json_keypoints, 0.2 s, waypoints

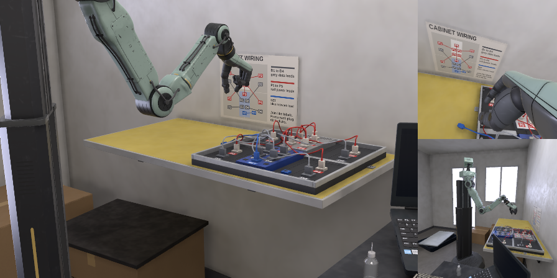R 550 413 241, -12 30 -95, 93 37 -1, 12, tips 19 34 148, 20 78 150, 8 52 90, -13 48 79. Base. Camera 161 -1481 531, 15 96 -24, 99 -16 -2
{"arm": {"points": [565.3, 377.2, 354.3, 535.6, 407.7, 241.0, 565.1, 419.3, 240.8], "thumb": [19.4, 34.3, 148.3], "index": [20.4, 78.1, 150.0], "middle": [8.0, 51.9, 89.6], "ring": [-13.5, 48.4, 79.4]}, "base": [0.0, 0.0, 0.000]}

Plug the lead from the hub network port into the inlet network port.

{"arm": {"points": [565.9, 375.0, 313.2, 536.2, 405.7, 199.9, 565.9, 417.3, 199.7], "thumb": [19.3, 34.4, 148.3], "index": [19.8, 78.2, 150.3], "middle": [7.9, 52.0, 89.8], "ring": [-13.5, 48.4, 79.5]}, "base": [-0.3, 0.0, 0.000]}
